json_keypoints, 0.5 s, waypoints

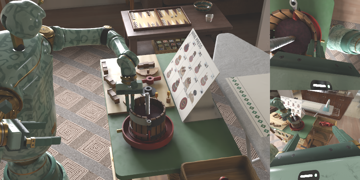R 298 -378 451, 77 51 -38, 61 -75 26, 110. L 470 98 156, 5 -31 -95, -99 -15 0, 8. Base. Camera 636 -1128 1172, -9 80 -60, 100 10 -3
{"right": {"points": [205.7, -439.0, 497.2, 258.5, -330.0, 434.5, 338.4, -426.9, 467.9]}, "left": {"points": [464.9, 134.8, 270.0, 456.7, 95.8, 155.9, 484.0, 99.9, 155.9]}, "base": [0.0, 0.0, 0.000]}

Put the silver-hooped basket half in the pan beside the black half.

{"right": {"points": [205.5, -438.9, 497.3, 258.3, -329.8, 434.6, 338.2, -426.7, 468.0]}, "left": {"points": [465.6, 134.4, 259.7, 461.4, 95.9, 145.6, 481.4, 98.9, 145.7]}}
